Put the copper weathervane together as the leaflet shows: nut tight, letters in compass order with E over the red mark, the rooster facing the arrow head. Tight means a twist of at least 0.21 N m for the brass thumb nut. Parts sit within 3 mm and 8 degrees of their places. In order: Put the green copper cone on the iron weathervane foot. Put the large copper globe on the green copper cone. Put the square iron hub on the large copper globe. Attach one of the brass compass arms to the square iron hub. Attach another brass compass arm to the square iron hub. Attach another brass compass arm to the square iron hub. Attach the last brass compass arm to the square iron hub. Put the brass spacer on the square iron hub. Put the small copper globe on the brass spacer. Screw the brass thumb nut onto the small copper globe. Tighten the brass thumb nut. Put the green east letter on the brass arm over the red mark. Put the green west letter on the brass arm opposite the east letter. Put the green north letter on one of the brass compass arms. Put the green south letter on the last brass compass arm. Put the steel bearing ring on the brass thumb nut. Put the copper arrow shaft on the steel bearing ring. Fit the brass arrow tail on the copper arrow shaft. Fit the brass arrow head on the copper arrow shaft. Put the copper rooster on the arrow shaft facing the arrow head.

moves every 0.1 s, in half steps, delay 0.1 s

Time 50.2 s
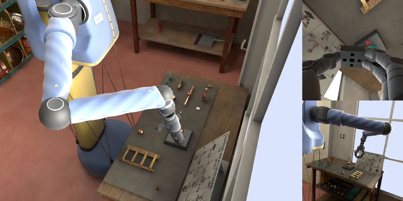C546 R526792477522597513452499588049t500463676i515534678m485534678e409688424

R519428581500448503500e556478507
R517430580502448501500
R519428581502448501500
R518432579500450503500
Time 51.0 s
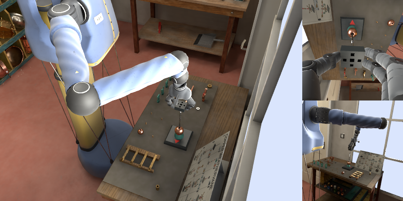C546 R531771508507597523408498539049t500463676i515534678m485534678e434676430

R497520500
hold
hold
hold
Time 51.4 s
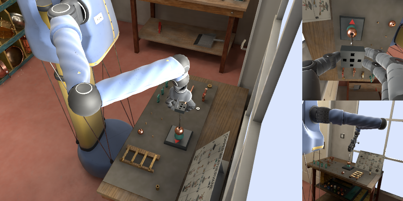C546 R532775507507597524407497537049t500463676i515534678m485534678e436677430

hold
hold
R499510504
R497524505501500498500
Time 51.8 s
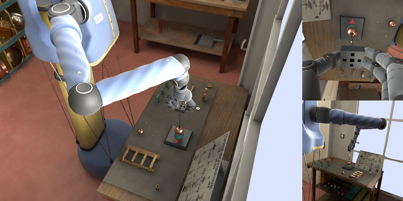C546 R532775508507597524407497537049t500463676i515534678m485534678e436677430

R497528505
R498524503501502498500
R499518504501502498500
R499510504
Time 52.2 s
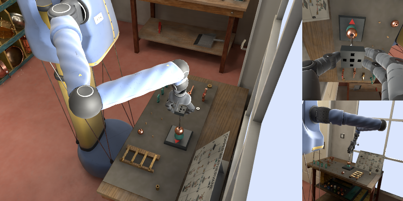C546 R531782508507597525408497538049t500463676i515534678m485534678e436680430

R498504503
R498504503
R499502502
hold
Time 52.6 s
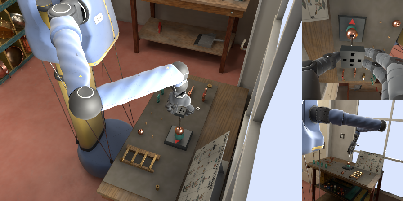C546 R531785508508597525408498538049t500463676i515534678m485534678e435682430

hold
hold
R498518503
R498546503
R498572503e507532505
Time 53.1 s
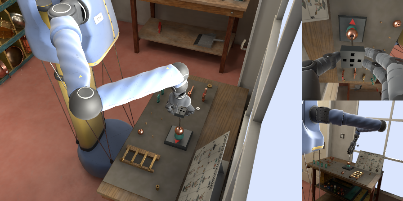C546 R532786508508597525408498538049t500463676i515534678m485534678e435683430

R499584502e510538507
R498580503e504538505
R496566502501500498500e504532505
R498542503e500522503
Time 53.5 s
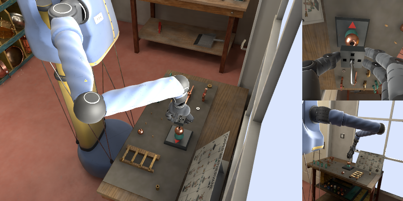C546 R532804508507597525408497538049t500463676i515534678m485534678e438690432

R496524502
R499512502
R499510502
R498510503
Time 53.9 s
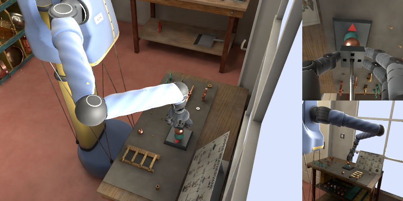C546 R531812508508596525408497538049t500463676i515534678m485534678e438693432

R498512503500498500500
R499516502500496500500
R499518502500494500500
hold
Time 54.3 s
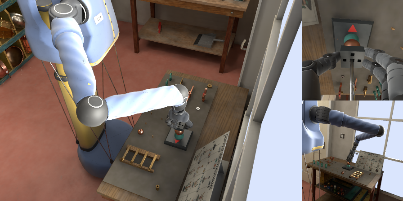C546 R532815508507596526407497537049t500463676i515534678m485534678e439695433

R498500503
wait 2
R499500502t500511498i500491499m500491498
Rt500504499i500497499m500497499
Rt500499500i500501500m500501500
Rt500498500i500502500m500502500
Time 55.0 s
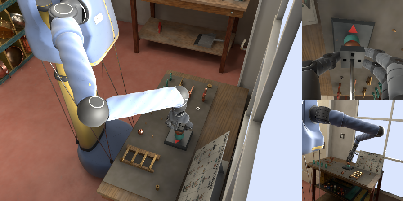C546 R532817508507596526406497535050t500462676i515535678m485535678e439696433

Rt500497500i500503500m500503500
R498498503t500496500i500504500m500504500
Rt500493500i500507500m500507500
Rt500495500
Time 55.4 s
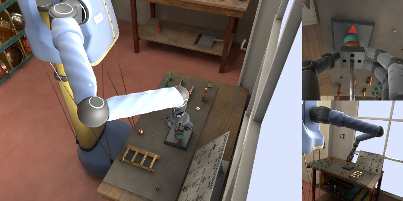C546 R532817508507596526406497535057t500459676i515538678m485538678e439696433

Rt500497500
hold
hold
hold
R491486484t500508500i500492500m500492500
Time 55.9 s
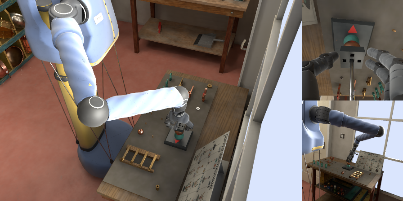C546 R532817508507596526406497535065t500455676i515543678m485543678e439696433

R482476463t500512500i500488500m500488500
R474464443t500512500i500488500m500488500
R469456437t500503500i500488500m500488500
R456456452496500502500t500502500i500498500m500498500e451470483
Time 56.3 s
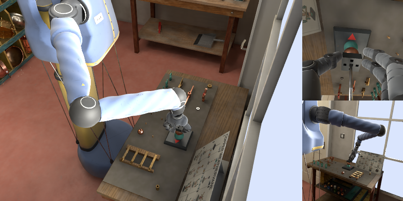C546 R528812499507596526406498535044t500466676i515532678m485532678e433694430

R442468474495500504500t500507499i500496499m500496499e456474486
R426496487492500504500t500505500i500496500m500496500
R410522488491500506500t500504500
R402534490491500506500t500504501
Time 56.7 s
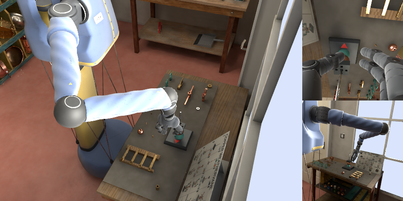C546 R514809492505598522406497535034t500470676i515527678m485527678e421688427

R403532488491502506500t500504499i500498499m500498499
R402532490491502506500t500510497i500493498m500493498
R404534491491502506500t500502500i500499500m500499500e446500494
R405534489489500505500t500504499i500496499m500496499
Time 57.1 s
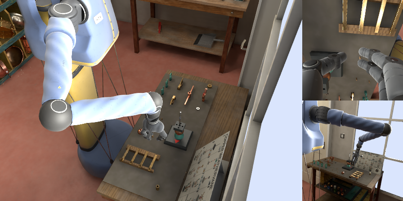C546 R494817488502599515407496537023t500477675i515522677m485522677e408690424

R405532489489500505500t500496502i500503501m500503501
R402532490490500508500
R405532489490502508500
R411530491491502506500
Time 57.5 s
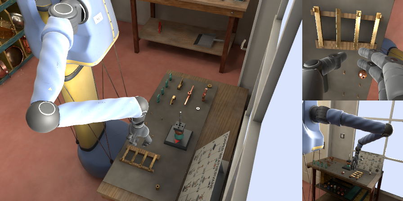C546 R473824485498600507407495537026t500475676i515523678m485523677e397691423

R420526493492500504500
R437520492495500504500
R456514496496500502500
R476506500496500502500
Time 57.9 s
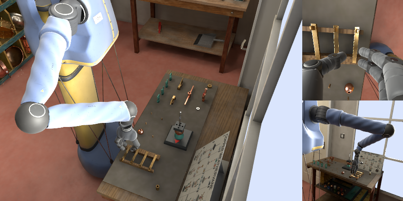C546 R458830482496600503408495538027t500474677i515524678m485524678e387692423

hold
hold
hold
hold
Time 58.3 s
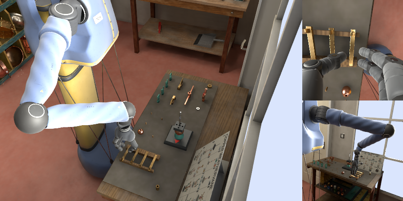C546 R456831482495600501408495538027t500474677i515524678m485524678e386692423

R499512502
R499526502e510504500
R500532503
R502528501
